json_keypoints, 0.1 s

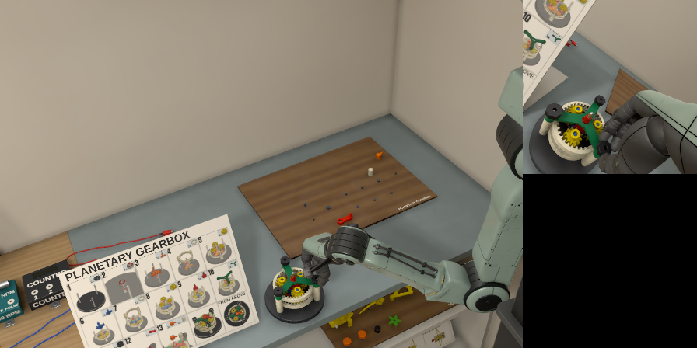R 309 347 102, 1 1 -100, 100 6 2, 13, tips 16 38 148, 32 72 151, 8 69 148, -13 51 68. Base. Camera -621 694 1271, 75 -18 -64, -30 -95 -8
{"arm": {"points": [307.6, 346.0, 222.4, 293.0, 345.8, 102.1, 325.8, 347.8, 102.6], "thumb": [16.4, 38.5, 147.8], "index": [31.8, 72.3, 150.6], "middle": [7.8, 68.6, 148.1], "ring": [-13.4, 51.4, 67.8]}, "base": [0.0, 0.0, 0.000]}

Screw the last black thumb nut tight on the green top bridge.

{"arm": {"points": [308.1, 349.8, 222.4, 299.0, 350.7, 102.3, 319.0, 349.3, 102.4], "thumb": [31.2, 62.2, 138.8], "index": [27.8, 56.0, 144.6], "middle": [7.0, 60.3, 144.6], "ring": [-13.4, 50.5, 68.3]}}
